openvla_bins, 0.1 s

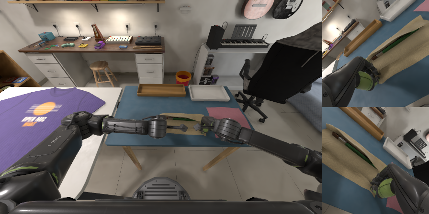R 231 132 601, -1 67 74, 5 -74 67, 0, tips 15 38 124, 22 49 125, 4 50 125, -12 47 122, -28 49 109. L 8 126 607, 0 66 75, -4 75 -66, 0, tips 17 -43 122, 21 -58 124, 4 -50 124, -13 -51 122, -28 -54 110. Base. Head 0 49. Camera 1333, 0 -66 -75

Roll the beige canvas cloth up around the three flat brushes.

128 128 128 128 128 128 0 128 128 128 128 128 128 128 127 129 128 128 128 128 128 128 128 128 128 128 128 128 0 128 128 128 128 128 128 128 128 128 128 128 128 128 128 128 128 128 128 128 128
